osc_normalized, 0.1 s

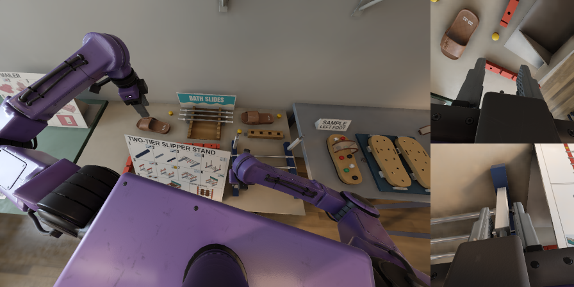R 265 -38 117, 0 0 -100, -27 96 0, 31. L 380 384 322, 0 0 -100, -86 -51 0, 45. Base. Head 17 63. Camera 110 18 749, 43 13 -89, 30 -96 0

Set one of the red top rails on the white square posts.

[0.002, 0.000, 0.119, 0.000, 0.000, 0.000, 0.33, 0.007, 0.114, -0.002, 0.020, 0.013, 0.086, -0.12, 0.000, 0.000, 0.000, 0.000, 0.000]
